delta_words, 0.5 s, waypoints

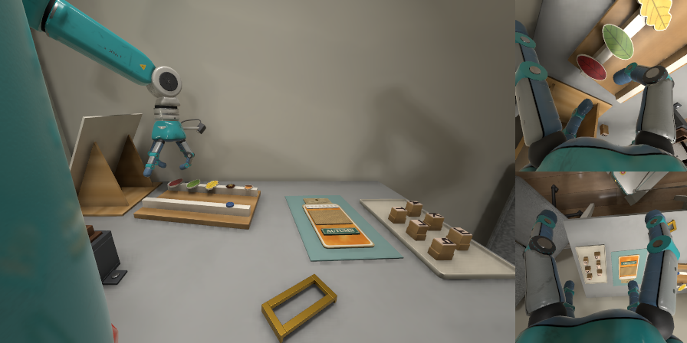R 279 -12 104, 0 100 0, -65 0 76, 126, tips 0 -73 123, 72 0 123, 0 72 123, -72 0 123. L -232 161 493, -1 100 -8, 99 0 -15, 41, tips 0 29 114, 95 0 110, 0 -26 111, -95 0 109. Head 49 19. Camera 1045, 0 33 95, 100 0 0

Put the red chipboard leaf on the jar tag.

R right 0 tipaway 0 L left 5 down 10 away 6 tipnear 1 tipleft 1 close 2t500497497i501500499m500500501r498500499
